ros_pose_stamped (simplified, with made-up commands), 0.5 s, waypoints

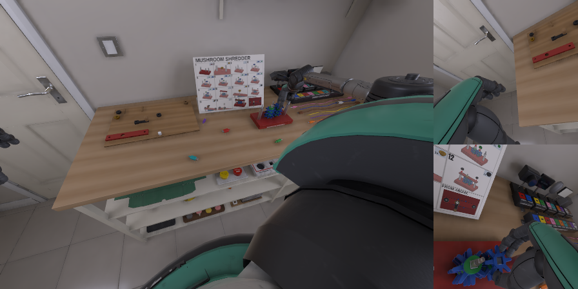R 416 -747 104, 0 1 -100, 57 -82 -1, 30, tips 15 21 125, 24 67 126, 6 66 125, -10 40 63, -21 39 57. L 486 189 279, 0 0 -100, -100 0 0, 96, tips 15 12 123, 21 -106 124, 4 -106 125, -13 -107 122, -28 -104 102. Base. Head -37 46. Camera 79 -48 527, 53 -42 -74, -60 -80 2
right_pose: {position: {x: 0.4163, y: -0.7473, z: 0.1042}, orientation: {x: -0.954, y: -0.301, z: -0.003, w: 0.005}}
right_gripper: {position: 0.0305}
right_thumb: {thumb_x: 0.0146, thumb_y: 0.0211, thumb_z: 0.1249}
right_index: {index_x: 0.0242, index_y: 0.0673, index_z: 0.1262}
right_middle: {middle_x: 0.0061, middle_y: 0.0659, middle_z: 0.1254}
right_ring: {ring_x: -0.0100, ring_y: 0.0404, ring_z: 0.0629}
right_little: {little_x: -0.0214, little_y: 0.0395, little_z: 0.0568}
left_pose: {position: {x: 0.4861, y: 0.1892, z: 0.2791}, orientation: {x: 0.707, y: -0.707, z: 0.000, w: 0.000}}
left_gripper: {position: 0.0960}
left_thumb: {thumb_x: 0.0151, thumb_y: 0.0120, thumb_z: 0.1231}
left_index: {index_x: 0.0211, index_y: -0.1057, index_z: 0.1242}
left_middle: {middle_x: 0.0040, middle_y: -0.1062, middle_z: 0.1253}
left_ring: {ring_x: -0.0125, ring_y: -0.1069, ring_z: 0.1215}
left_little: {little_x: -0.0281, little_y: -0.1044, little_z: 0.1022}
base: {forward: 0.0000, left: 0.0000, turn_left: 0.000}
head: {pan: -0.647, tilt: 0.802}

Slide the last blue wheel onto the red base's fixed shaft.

right_pose: {position: {x: 0.4158, y: -0.7482, z: 0.0992}, orientation: {x: -0.954, y: -0.301, z: -0.003, w: 0.004}}
right_gripper: {position: 0.0159}
right_thumb: {thumb_x: 0.0156, thumb_y: 0.0274, thumb_z: 0.1241}
right_index: {index_x: 0.0234, index_y: 0.0624, index_z: 0.1251}
right_middle: {middle_x: 0.0061, middle_y: 0.0654, middle_z: 0.1253}
right_ring: {ring_x: -0.0101, ring_y: 0.0406, ring_z: 0.0627}
right_little: {little_x: -0.0211, little_y: 0.0395, little_z: 0.0567}
left_pose: {position: {x: 0.4863, y: 0.1889, z: 0.2791}, orientation: {x: 0.707, y: -0.707, z: 0.000, w: 0.000}}
base: {forward: -0.0001, left: -0.0001, turn_left: 0.000}
head: {pan: -0.649, tilt: 0.800}
